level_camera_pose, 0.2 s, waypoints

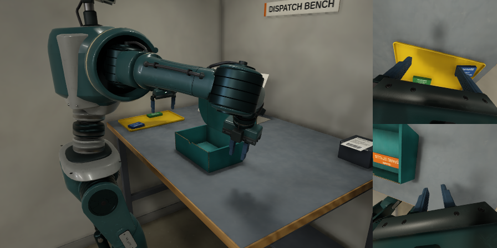R 155 397 826, -7 96 27, 82 21 -53, 31. L -143 422 1474, -10 98 16, -85 0 -53, 110. Base. Camera 519, -1 33 94, 100 3 0
R539599457493596527582521447031 L464605618490598516415500447110 B500500500

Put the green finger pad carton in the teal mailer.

L459607632488598519415500447110
